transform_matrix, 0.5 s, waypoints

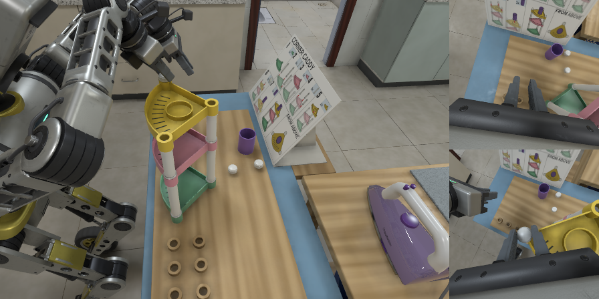R 406 85 344, 39 33 -86, 65 -76 0, 28. L 459 252 257, 50 4 -87, 8 -100 0, 18. Camera 495 -547 726, 8 69 -72, 100 -7 4
right matrix: 0.651 0.654 0.386 0.406 0.562 -0.757 0.333 0.085 0.509 0.000 -0.861 0.344; gripper: 0.028
left matrix: 0.863 0.080 0.498 0.459 0.070 -0.997 0.039 0.252 0.500 0.001 -0.866 0.257; gripper: 0.018

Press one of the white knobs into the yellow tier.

right matrix: 0.655 0.655 0.377 0.406 0.568 -0.756 0.325 0.087 0.498 0.001 -0.867 0.336; gripper: 0.018
left matrix: 0.864 0.079 0.497 0.460 0.070 -0.997 0.038 0.252 0.499 0.002 -0.867 0.257
